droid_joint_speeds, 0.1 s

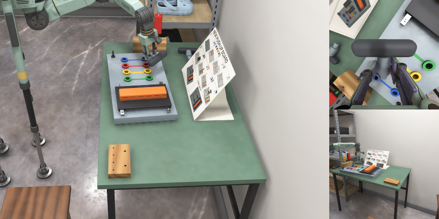R joints -2 109 93 79 83 91 -12, 735 -349 136, 20 5 -98, -88 -43 -20, 32. Torso joints 606. Base. Camera 138 -1929 1197, 31 70 -64, 93 -35 6

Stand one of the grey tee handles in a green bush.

[-0.33, 0.08, 0.00, 0.91, 0.67, -0.72, -1.47, 0.82, 0.000, 0.000, 0.000, 0.00]
